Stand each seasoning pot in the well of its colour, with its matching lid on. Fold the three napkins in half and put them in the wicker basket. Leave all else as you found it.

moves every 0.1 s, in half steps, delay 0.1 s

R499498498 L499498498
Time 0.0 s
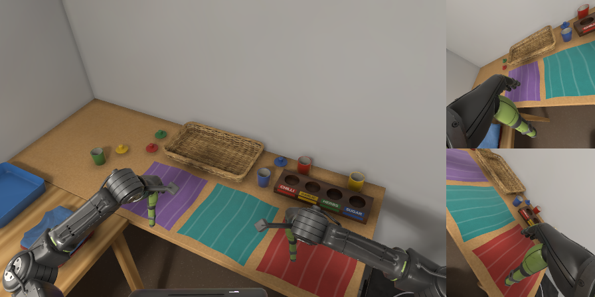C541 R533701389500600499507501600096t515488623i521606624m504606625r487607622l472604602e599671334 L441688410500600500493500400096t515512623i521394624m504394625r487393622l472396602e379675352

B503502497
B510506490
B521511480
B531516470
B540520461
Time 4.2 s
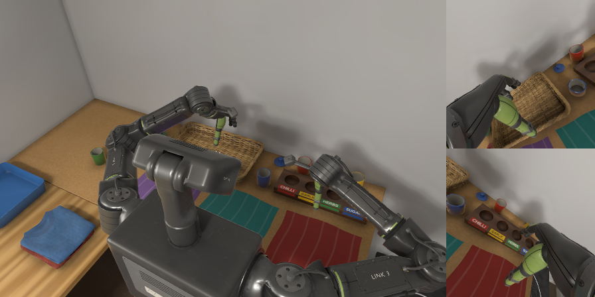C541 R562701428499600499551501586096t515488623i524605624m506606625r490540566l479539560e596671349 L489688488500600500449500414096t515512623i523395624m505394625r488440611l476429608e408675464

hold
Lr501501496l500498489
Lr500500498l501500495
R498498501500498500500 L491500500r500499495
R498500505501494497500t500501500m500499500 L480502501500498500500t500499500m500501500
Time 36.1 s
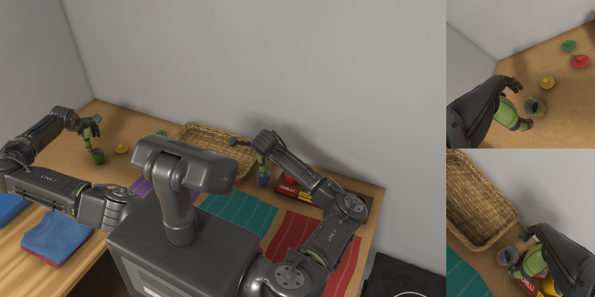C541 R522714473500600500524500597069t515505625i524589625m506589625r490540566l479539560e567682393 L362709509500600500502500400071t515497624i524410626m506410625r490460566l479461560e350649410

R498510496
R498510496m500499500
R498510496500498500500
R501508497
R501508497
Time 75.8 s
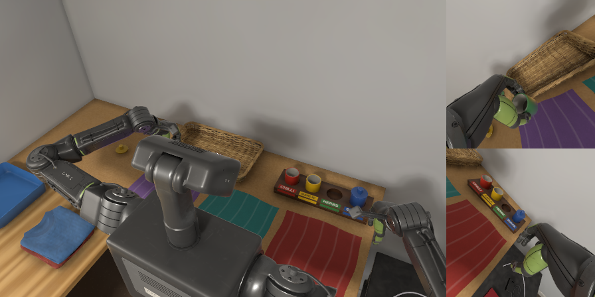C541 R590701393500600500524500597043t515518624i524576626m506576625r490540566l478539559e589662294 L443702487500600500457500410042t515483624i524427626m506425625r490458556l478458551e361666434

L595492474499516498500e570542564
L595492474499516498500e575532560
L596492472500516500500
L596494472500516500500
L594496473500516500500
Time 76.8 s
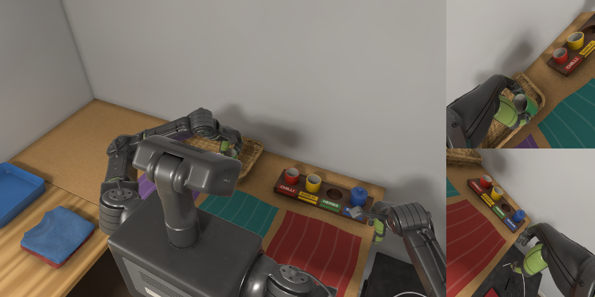C541 R590702393500600500524500597043t515518624i524576626m506576625r490540566l478539559e589663294 L496700473500600500433500426042t515484624i524428625m507425625r490457556l478458551e407683462

L592498474502512499500e591494509
L594500473502512499500e588492503
R497498499 L592498474499512498500
L592498474499512498500
L592498474501512497500
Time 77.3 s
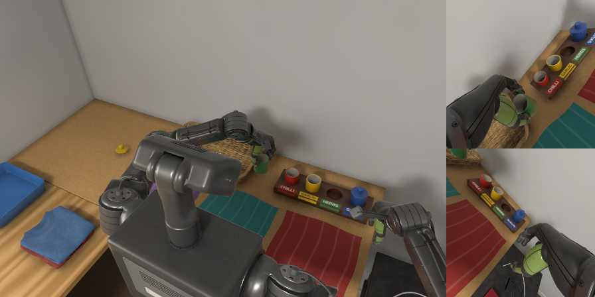C541 R590702393499600500524500597043t515518624i524576626m506576625r490540566l478539559e589662294 L522700465500600500425499434042t515484624i524428625m507425625r490457556l478458551e432682464

L592498474502514499500
L592498474502514499500
L592498474501512497500
L592500474499512498500
L592498474499512498500
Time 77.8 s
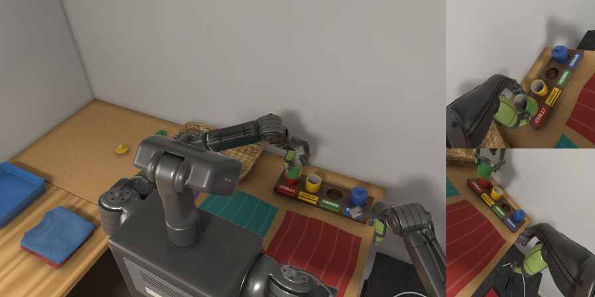C541 R590702393499600500524500597043t515518624i524576626m506576625r490540566l478539559e589662294 L549701458500600500418500443042t515484624i524428625m507425625r490457556l478458551e455680459

L592498474501512497500e575468462
L592500474501514497500e571448462
L591506475501512497500e570442456
L585516477499512498500e565450447
L559536487501508497500e545470460
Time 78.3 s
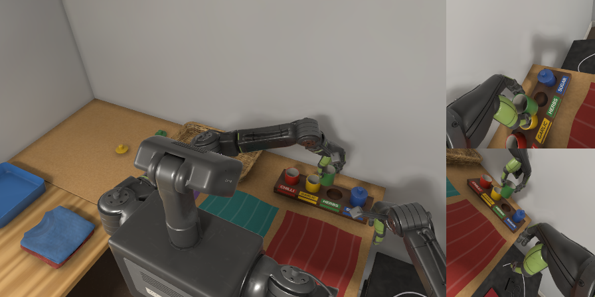C541 R590702393499600500524500597043t515518624i524576626m506576625r490540566l478539559e589663294 L572702452499600500412500452042t515484624i524428625m507425625r490457556l478458551e475669448

L525556496e520496483
L502552504e505510497
L497534504
L496516502
hold
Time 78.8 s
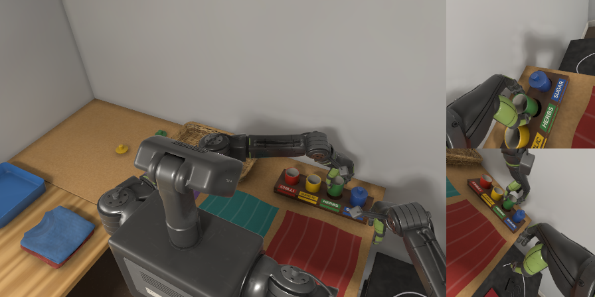C541 R590702393499600500524500597043t515518624i524576626m506576625r490540566l478539559e589663295 L581714450500600500410500456042t515484624i524428625m507425625r490457556l478458551e481667443

hold
hold
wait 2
L495496498
L493496499
L493496499t503476495
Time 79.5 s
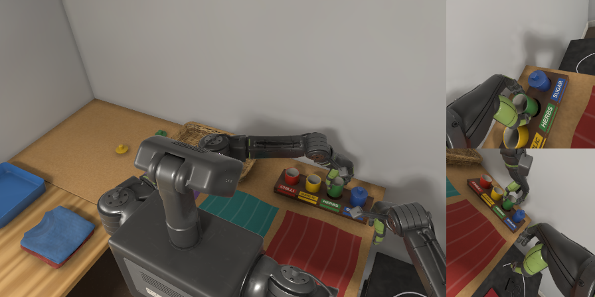C541 R590702393499600500524500597043t515518624i524576626m506576625r490540566l478539559e589663294 L581715450500600500410500456042t515484624i524428625m507425625r490457556l478458551e481668443

hold
hold
hold
L499498498
L499500498
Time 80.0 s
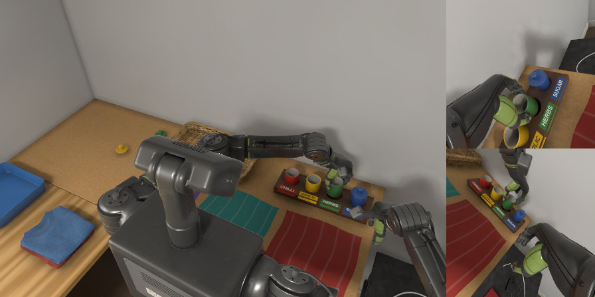C541 R590702393499600500524500597043t515518624i524576626m506576625r490540566l478539559e589663294 L580714450500600500410500456042t516484624i524428625m507425625r490457556l478458551e480668443

L498504496
L498506496
L499506498
L497506499
L496506500
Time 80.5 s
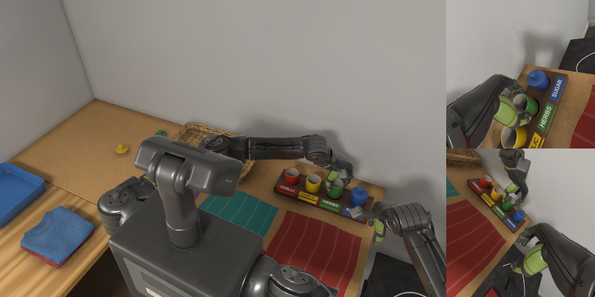C541 R590702393499600500524500597043t515518624i524576626m506576625r490540566l478539559e589663294 L581716450500600500410501456042t516484624i524428625m507425625r490457556l478458551e481669443

L496506500
L497506499t501475495
L496510500
L497506499500500500500
L497506499
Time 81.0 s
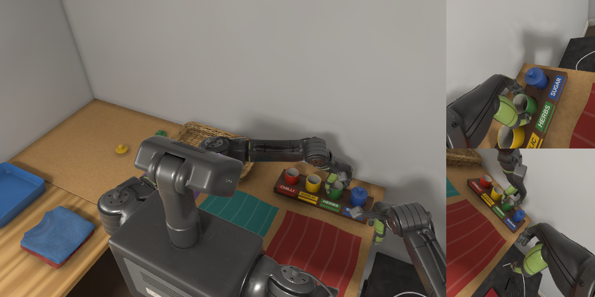C541 R590702393499600500524500597043t515518624i524576626m506576625r490540566l478539559e589663294 L580719450500600500410500456042t516484624i524427625m507425625r490457556l478458551e481670443

L497506499
L497506499
L496506500
L496510500
L496496500
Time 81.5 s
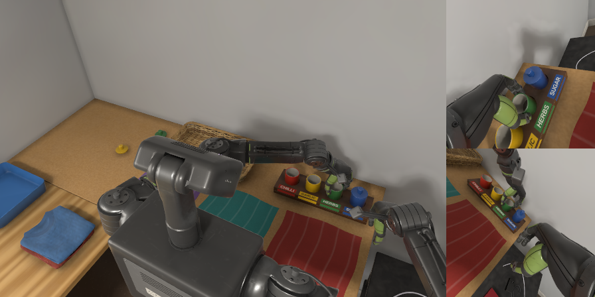C541 R590702393499600500524500597043t515518624i524576626m506576625r490540566l478539559e589663294 L581720450501600500410501456042t516484624i524427625m507425625r490457556l478458551e481671443

hold
L498498501
Lt500476495
hold
hold
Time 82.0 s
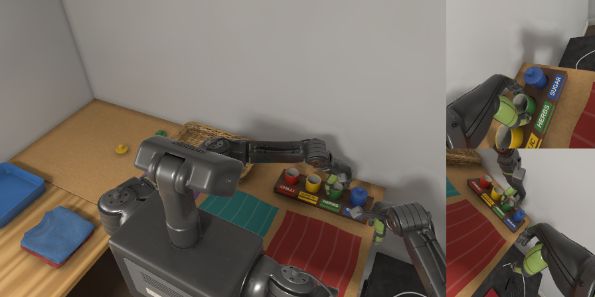C541 R590702393499600500524500597043t515518624i524576626m506576625r490540566l478539559e589663294 L581720450500600500410500456042t516484624i524427625m507425625r490457556l478458551e481671442

L496498500t500487498i499506499m500506499
Lt501500500i500500501m500501500
Lt500502500i500498500m500498500
Lt500504500i500496500m500496500
Lt499507500i500491499m500493500r500501502l500501501
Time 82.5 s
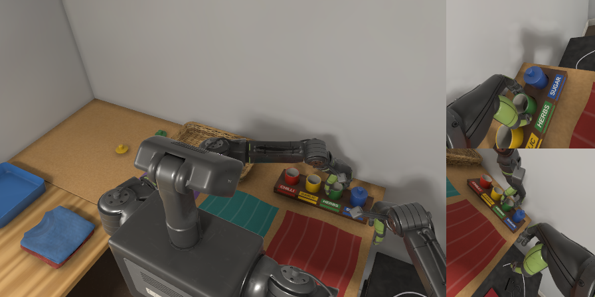C541 R590702393499600500524500597043t515518624i524576626m506576625r490540566l478539559e589663294 L580720450500600500410500456046t516485624i524426626m507424625r490457556l478458551e481671443

Lt499505500i500490500m500493500r500502504l501502505
Lt499502500i500494500m500496500r500501503l500501504
Li500499500r500501506l501502504
Lt500499500l500501504
Lt500499500r500501505l501501504
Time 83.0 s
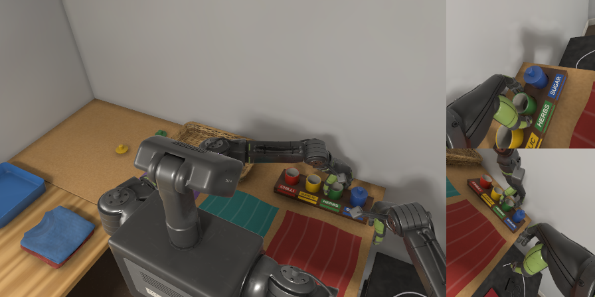C541 R590702393499600500524500597043t515518624i524576626m506576625r490540566l478539559e589663294 L580720450500600500410500456059t515490624i524417625m507417625r490459562l478461555e481671443

Lr500500502
Lr500500502
Ll500500501
L497492499
L497482499
L497462499
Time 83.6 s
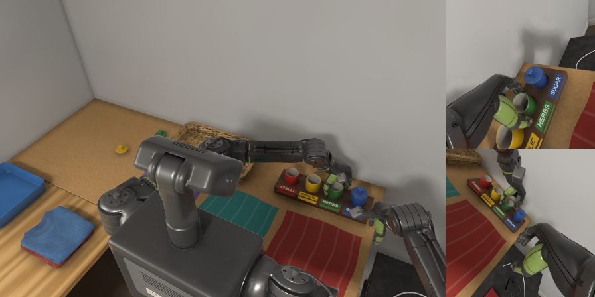C541 R590702393499600500524500597043t515518624i524576626m506576625r490540566l478539559e589663294 L580719450500600500410500456058t515490624i524417625m507417625r490459566l479461559e481671443

L497440499
L482430505500498500500t500499500m500501500
L459434517498496501500e469450528
L436450534500492500500t500497500i500502500e445454545
L419474543500488500500t500492500i499504500m500503500r500500498l500499499e432476552
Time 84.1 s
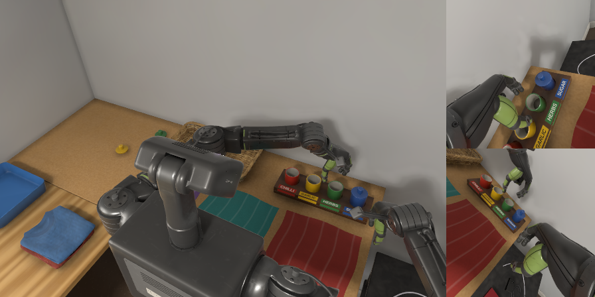C541 R590702393499600500524500597043t515518624i524576626m506576625r490540566l478539559e589663294 L577706451500600500411500454057t515489624i524417625m507417625r490459566l479461559e477663446

L411492545498486501500t500497500i500502500m500502500r500501500l501500500e427494550
L409498546498486501500t500492500i500504500m500505500r500500499l500500499e424494545
L411496545500488500500t500502500i501500500m500501500r500500501l500500501
L411496545500488500500
L411496545500486500500i500499500
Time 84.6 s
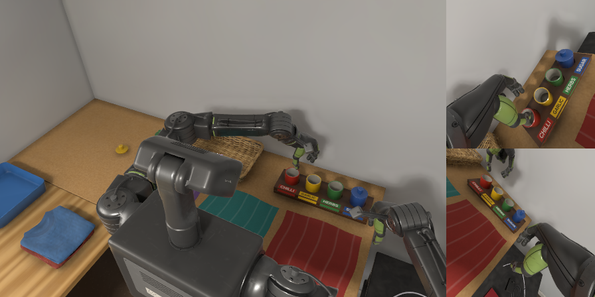C541 R590702393499600500524500597043t515518624i524576626m506576625r490540566l478539559e589663294 L552703465500600500418501443047t515483624i524421625m507421625r490460565l478461559e456659460

L412498547500486500500
L412498547498488501500t500499500i499501500m500501500e423500518
L411496545499488503500t500499500e425492513
L411496545501488502500t500497500i500502500
L411498545500486500500t500492499i500504500m500503499r500500499l501500498
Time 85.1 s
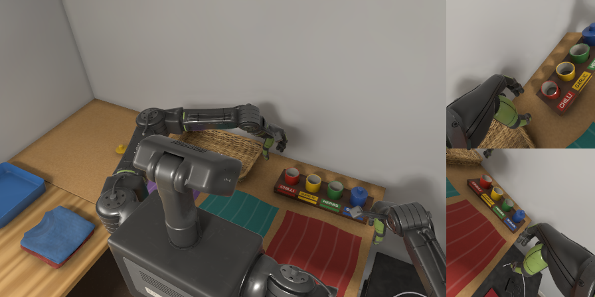C541 R590702393499600500524500597043t515518624i524576626m506576625r490540566l478539559e589662294 L528702478500600500426500433049t515485624i523421625m507421625r490460566l478461560e434659466

L412496547500486500500t500497500i500501500m500502500r499500500l501500500
L412496547500488500500t500493499i500504499m500504499r500500499l500500499
L412498547500488500500t500503500i500501500m500500501r500500501l500500501e426498492
L412498547498486501500i501500500
L412498547500486500500t500503501i500499501m500500501
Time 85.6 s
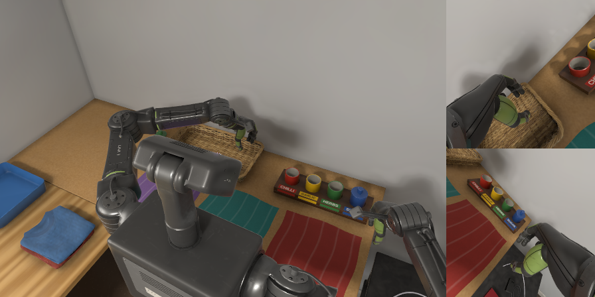C541 R590702393499600500524500597043t515518624i524576626m506576625r490540566l478539559e589663294 L504702491501600500435500424040t515480624i524425625m507424625r490460565l479461559e413660465

L413500549500488500500
L415502552501488502500t500497500i500502500m500502499
L415502554500486500500t500499500i500501500m500501500
L415502554500486500500i500501500e451500481
L415504552500488500500e456498481
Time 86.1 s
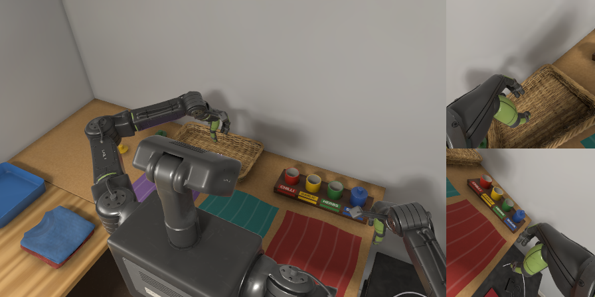C541 R590702393499600500524500597043t515518624i524576626m506576625r490540566l478539559e589663294 L481703506501600500445500417041t515481624i524425626m507425625r490460566l479461560e396662461

L415504552500488500500t500499500i500501500m500501500
L416504551500486500500t500499500
L417502553500486500500i500501500m500501500
L417504553500486500500i500501500
L417504553501486502500t500499500i500501500m500501500
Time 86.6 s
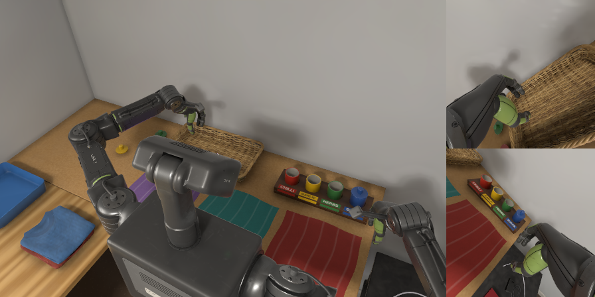C541 R590702393499600500524500597043t515518624i524576626m506576625r490540566l478539559e589663294 L459704520501600499455500411039t515480625i524426626m507426626r490460566l479461560e385663456

L416502551501486502500i500501500
L416502551500488500500t500497499i500502499m500502499e484496488
L416504551502488499500t500499500i500501500m500501500
L417502553502486499500t500497500i500502500m500502500
L417504553500486500500t500494499i500503499m500503499r500500498l500500498
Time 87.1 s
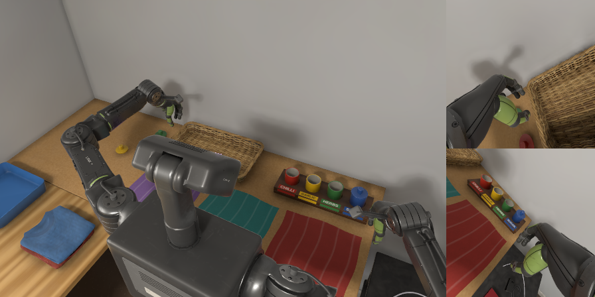C541 R590701393500600500524500597043t515518624i524576626m506576625r490540566l478539559e589662294 L438706534500600500465500406035t515478624i524428625m506428625r490460566l479461560e380663453

L423514550501488502500t500498500i500502500m500502500r500501500l501500500
L430534544501490502500t500501500i500500501r500500501
L452552530502492499500t500499500i500500501r500500501l500500501
L477564512t500501500
L494558501501498502500i500500499
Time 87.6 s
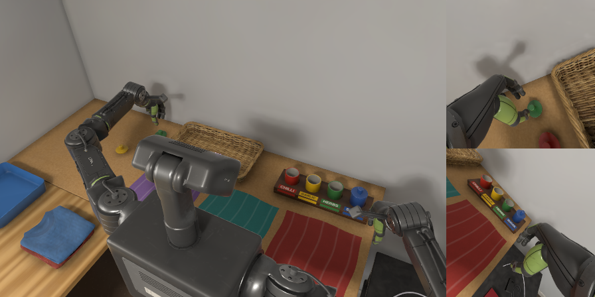C541 R590702393500600500524500597043t515518624i524576626m506576625r490540566l478539559e589662294 L419715547501600500476500403031t515476624i524429626m506430625r490460566l479461560e381666454

L501540497
L502520499
hold
hold
L501498497
hold
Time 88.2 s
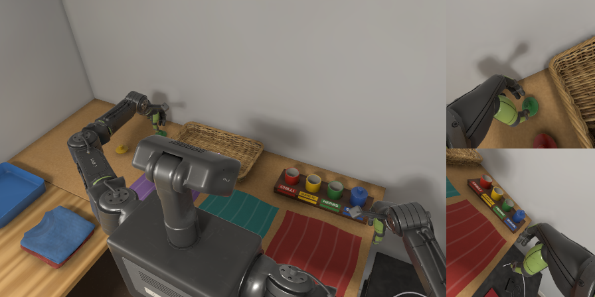C541 R590702393500600500524500597043t515518624i524576626m506576625r490540566l478539559e589663294 L418723547500600500476500403032t515476624i524429625m506430625r490460566l478461560e382670454

hold
L499500498
L497504499
L497508499
L500508500
L500508500e503498501
